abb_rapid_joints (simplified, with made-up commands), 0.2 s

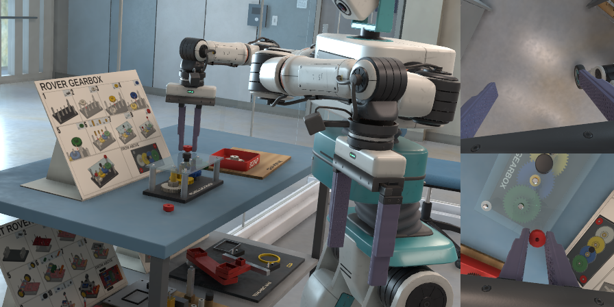R joints 76 80 -72 117 -91 94 144, 374 -377 942, 0 0 -100, 96 -29 0, 25. L joints 94 -7 82 109 83 96 77, 314 517 994, 0 0 -100, 0 -100 0, 128. Torso joints 367. Base. Camera 756 1340 1351, -27 -93 -23, -96 26 8
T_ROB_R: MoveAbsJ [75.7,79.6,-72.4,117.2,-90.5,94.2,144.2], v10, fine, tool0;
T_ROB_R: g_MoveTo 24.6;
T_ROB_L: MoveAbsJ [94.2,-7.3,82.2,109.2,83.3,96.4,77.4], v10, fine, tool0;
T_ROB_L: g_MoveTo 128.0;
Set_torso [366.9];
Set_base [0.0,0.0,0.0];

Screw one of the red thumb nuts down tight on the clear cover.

T_ROB_R: MoveAbsJ [75.3,79.6,-71.9,117.3,-90.6,94.3,155.7], v10, fine, tool0;
T_ROB_R: g_MoveTo 39.6;
Set_base [-0.2,0.0,0.0];
